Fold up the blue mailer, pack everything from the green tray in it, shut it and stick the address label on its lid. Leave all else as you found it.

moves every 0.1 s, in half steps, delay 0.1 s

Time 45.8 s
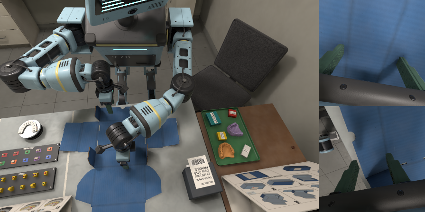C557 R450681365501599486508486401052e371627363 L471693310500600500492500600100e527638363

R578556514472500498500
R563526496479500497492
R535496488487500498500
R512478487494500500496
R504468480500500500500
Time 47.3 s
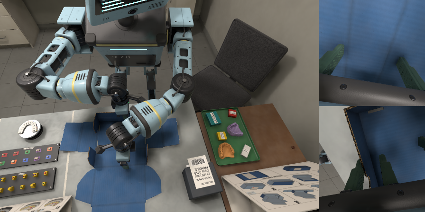C557 R468683354506600498508497400022e388631358 L471693310500600500492500600100e527638363

R496564498504500480478
R497544505501500489500
R495526507
R497518505
hold
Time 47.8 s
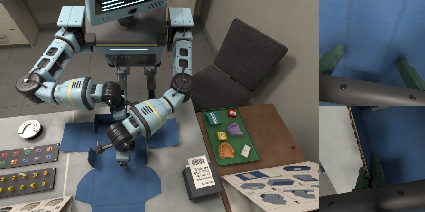C557 R467692355517599499508498400003e381641360 L471693310500600500492500600100e527638363

R497520505
hold
hold
R497520505507500499500 L516496500e520488499
L534470500500500500497
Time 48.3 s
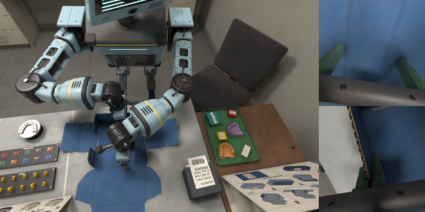C557 R467692355517599498508497400003e381641360 L471693310500600500492500600100e527638363

L558462500
L571474502500500500497
L578488502
L574492503500500500496
L550496509
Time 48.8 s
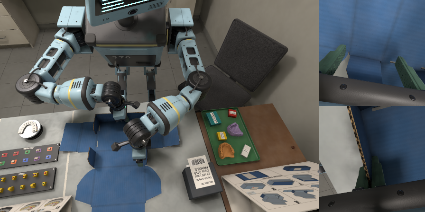C557 R467692355517599499508498400003e381641360 L489687311500600500492500600090e543634364

L523500517
L506498516
L500492513502500499496e507488502
L497482515
L495474522503500500497
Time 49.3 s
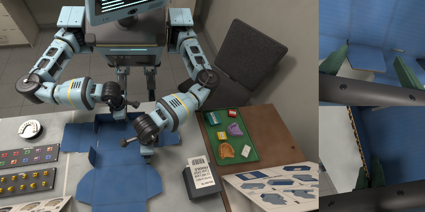C557 R467692355517599500509498400003e381641360 L494685314500600499492501600087e551634366

L495472531503500500500
L496474538503502500495
L495480546
L495486549
L493496551
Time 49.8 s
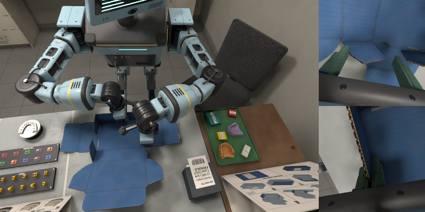C557 R467692356517598501510499401003e381641360 L493676322500600497492503600082e556630367

L493504551
L495512549e515502505
L497520542e511506504
L498524531e507512502
L499526520507500499490e503512500
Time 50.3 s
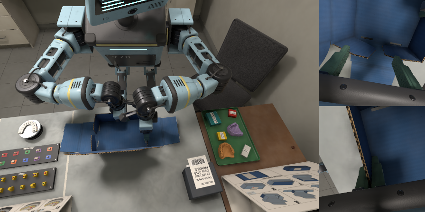C557 R467692356517598500510498401003e381641360 L492675334500600497493503600081e561629369

L499524514e500508500
L499522508
L500518506
hold
hold
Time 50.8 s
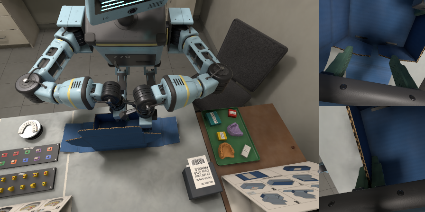C557 R467692356517598500510498401003e381641360 L492676336500600498493502600070e562629369

hold
hold
hold
R494518500503502500519
R490510501504498502500
R482476500
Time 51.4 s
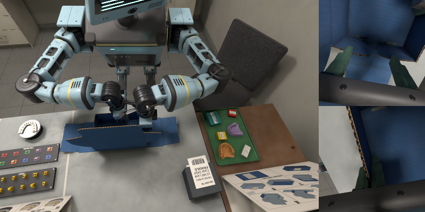C557 R467692356517598500510498401003e380641360 L492676337500600498493502600070e562629369

R473428497501500502500e481454503
R454408495500500503500
R433414489501506504497
R416438480505526503500
R407462469510548502496
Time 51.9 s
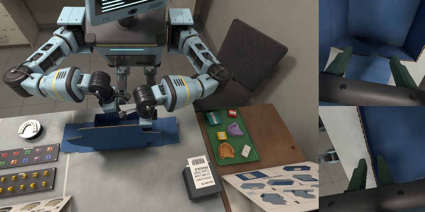C557 R457676355515599501509499400019e372631362 L492676337500600499493501600071e562629369

R402478463510564502500e422484544
R401486461511572501497
R401488461511574501500
R401490459511574501497
R402496460506572498500
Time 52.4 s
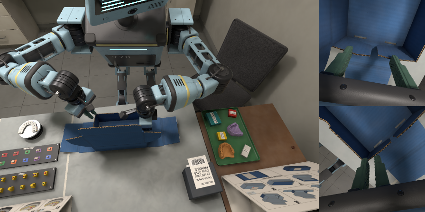C557 R430669346514599501453508412012e352628374 L492676337500600499493501600071e562629369

R404508462498570494500
R405528463485564486500e430516578
R405548463473560481493e425522599
R406560465466558479500e429526611
R416564467465556480500
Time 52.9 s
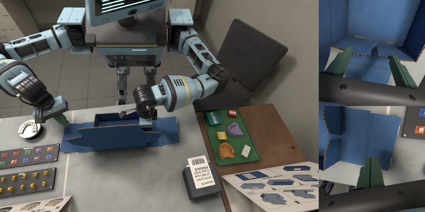C557 R404674336521596483410512457000e334632394 L492676337500600499493501600071e562629369

R445576470469544485500
R478580474475532490500
R497552484485518495500
hold
R502504499
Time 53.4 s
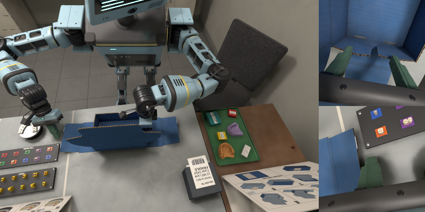C557 R392691329520585452402517489000e326638410 L492676337500600499493501600071e562629369

hold
R504502499
R521500500
R537496503502500499514
R534472503502500493509
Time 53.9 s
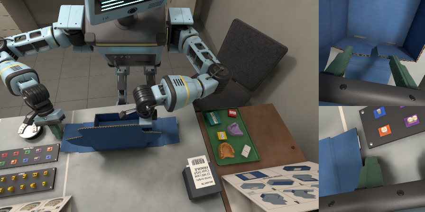C557 R395691330520585452402517489000e326638409 L492676337500600499493501600071e562629369

R529444496502500487527
R532438491501500480500
R542446488503498473533
R551456488504498470500
R557464490504500468524e508492482
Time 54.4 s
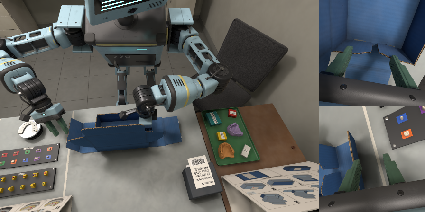C557 R403678328534582454406533489047e328636406 L492676337500600499492501600071e562629369

R567474492504500468500e510496478
R575480496502500469506
R582492500504500470500 L500518500503500500500
R586500505502500475494
R579502506501500480500
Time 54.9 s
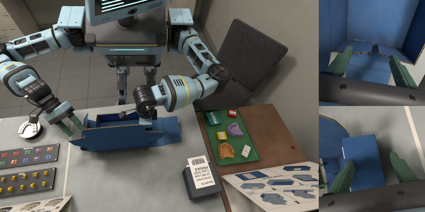C557 R423672328556570456419559491066e331637400 L492676337500600499492501600070e562629369

R569504507502500487500
R556504507500500503500
R544508505499500520508
R534516503497500537500e546484440
R525522502496500548505e556476433
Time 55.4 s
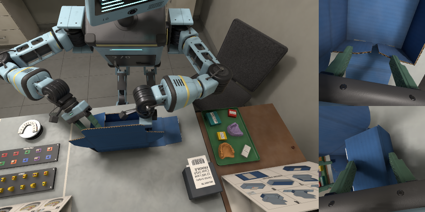C557 R439673330554572456418556491069e338640389 L492676337500600499492501600071e562629369

R516524500495500552500e564476434
R507528499493500553492e567478440
R500532497495500549500e562482449
R495534497497500539485
R490538498498500531500
